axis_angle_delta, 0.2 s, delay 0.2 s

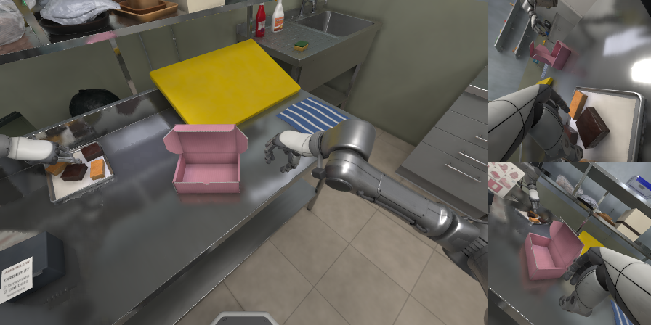R 545 -95 1002, 15 18 -97, 66 71 23, 30, tips 15 28 134, 25 73 136, 7 73 136, -10 44 71. L 617 621 922, 46 5 -89, -11 99 0, 46, tips 12 -8 134, 16 -94 135, 7 -47 80, -11 -43 71. Base. Head 0 49. Camera 133 2 1479, 66 0 -75, 0 -100 0

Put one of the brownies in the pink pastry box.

right position: 0.0 0.0 0.0; gripper: 3.0; thumb: 0.0 0.0 0.0; middle: 0.0 0.0 0.0; ring: 0.0 0.0 0.0
left position: -0.2 0.0 -2.0; rotation: 0.30 0.09 -0.95 0.7; gripper: 4.6; thumb: 0.0 0.0 0.0; index: 0.0 0.0 0.0; middle: 0.0 0.0 0.0; ring: 0.0 0.0 -0.1
base: 0.0 0.0 0.0
head: 0.2 0.0
